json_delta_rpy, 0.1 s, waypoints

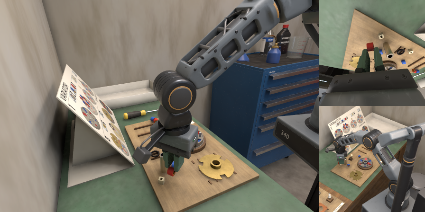R 577 75 90, 0 -5 -100, 80 -59 3, 14. Camera 632 417 403, -7 -90 -42, -99 10 -5

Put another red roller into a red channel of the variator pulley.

{"arm": {"position": {"x": -28.1, "y": -62.4, "z": 4.0}, "rotation": {"roll": -3.3, "pitch": 1.9, "yaw": 7.9}, "grip": 0.11}}
